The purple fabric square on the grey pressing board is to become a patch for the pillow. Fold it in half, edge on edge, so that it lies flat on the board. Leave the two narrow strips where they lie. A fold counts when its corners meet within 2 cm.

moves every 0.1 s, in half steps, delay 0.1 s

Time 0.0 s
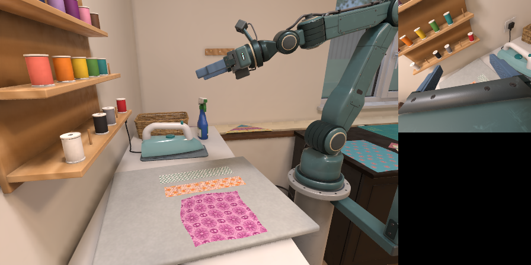C518 R500510402407535511516511598110

hold
R505508497498502499500
R515522492494506495493
R526540483491508489500
R534554476486512485500
R541564472483516483500
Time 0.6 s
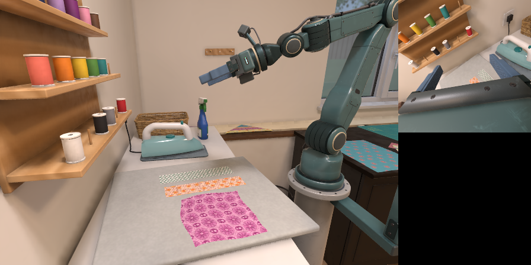C518 R504516400409539513520514597110

R545574467480520480482
R550584464477522475500
R551594460474524472478
R551602451469528468500
R547612446466532465475
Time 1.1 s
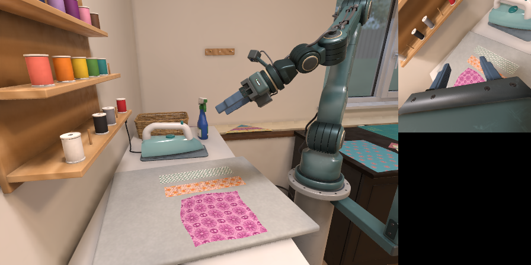C518 R515536391422559519541526587066

R544614443463534463500
R542614446460536460484
R538612451459538459500
R531604458459538459500
R526600464459538459500
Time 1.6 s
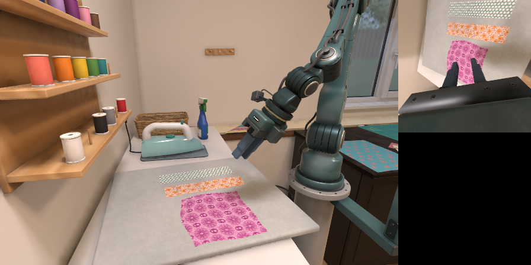C518 R525563378450585515573532560029

R519588472460536460500
R516576479462534462500
R510560485469528468500
R505542491477520477500
R501524493485512487500
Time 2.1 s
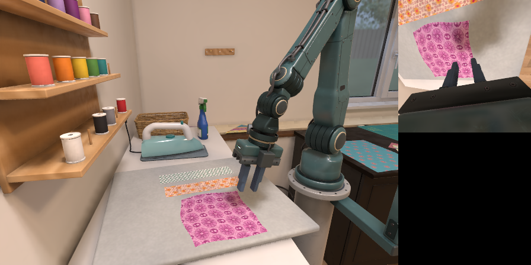C518 R529583372481598497594520527029

hold
hold
hold
R499512502502500494500
R499524502505500488500
R500538500510500482500
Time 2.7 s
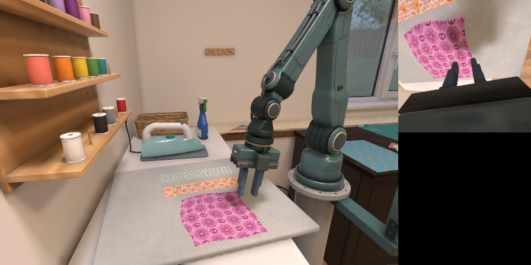C518 R529585372485599493596516523029

R500544500510500479500
R500542500509500484500
R502532501505500488500
R500522500
R500514500501500498500
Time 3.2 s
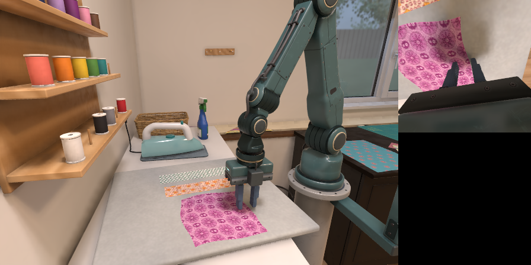C518 R529595372499600499597501523029

R500510500
R500506500
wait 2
R498506499501500498494
R496506499501500498488
R494506498
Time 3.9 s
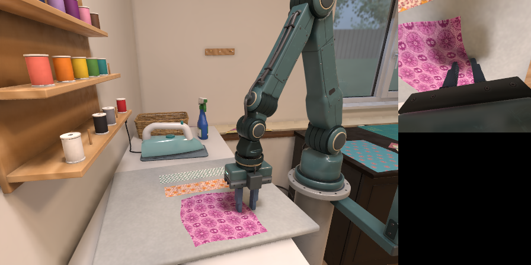C518 R529596372499600500597500523029

R491506498498500499483
R496506499
R496506499500500500495
R493506499500500500500
R493506499500500500495
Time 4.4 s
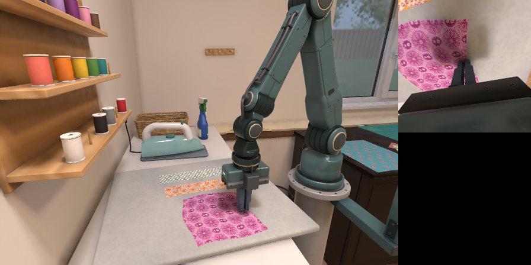C518 R527596371500600500597500523004

R491506498
R491506498
hold
hold
hold
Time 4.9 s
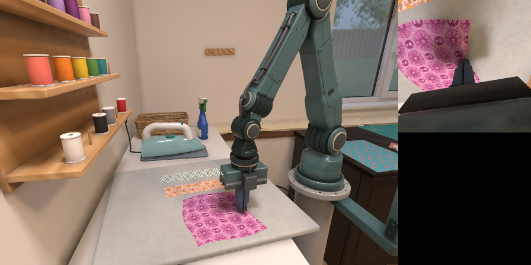C518 R526596371500600500597500523002

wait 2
R496504499
R496492499
R496476499500500503500
R489462498497500513500
R478454494493500523500
R470460492491500532500
